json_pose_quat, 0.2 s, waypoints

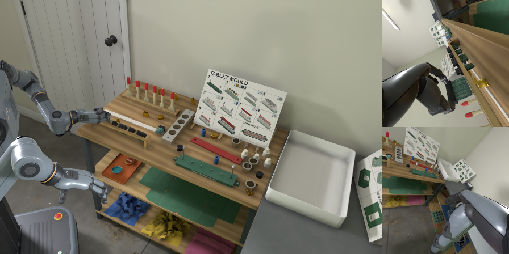R 355 -491 336, 0 0 -100, 100 0 0, 96, tips 17 -13 122, 29 106 123, 6 107 125, -18 107 121. L 482 174 122, 72 67 -18, -69 71 -15, 29, tips 16 -15 124, 26 -75 125, 6 -45 63, -14 -42 56. Base. Camera 414 -1166 1161, 28 71 -65, 95 -32 7
{"right": {"position": [0.355, -0.491, 0.336], "rotation": [0.000, -0.707, -0.707, 0.000], "gripper": 0.096, "thumb": [0.017, -0.013, 0.122], "index": [0.029, 0.106, 0.123], "middle": [0.006, 0.107, 0.125], "ring": [-0.018, 0.107, 0.121]}, "left": {"position": [0.482, 0.174, 0.122], "rotation": [0.611, -0.334, 0.692, 0.189], "gripper": 0.029, "thumb": [0.016, -0.015, 0.124], "index": [0.026, -0.075, 0.125], "middle": [0.006, -0.045, 0.063], "ring": [-0.014, -0.042, 0.056]}, "base": [0.000, 0.000, 0.000]}

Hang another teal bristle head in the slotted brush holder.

{"right": {"position": [0.355, -0.492, 0.336]}, "left": {"position": [0.483, 0.174, 0.114], "rotation": [0.611, -0.335, 0.692, 0.189], "gripper": 0.013, "thumb": [0.020, -0.036, 0.120], "index": [0.025, -0.055, 0.121], "ring": [-0.013, -0.042, 0.056]}, "base": [0.000, 0.000, 0.001]}
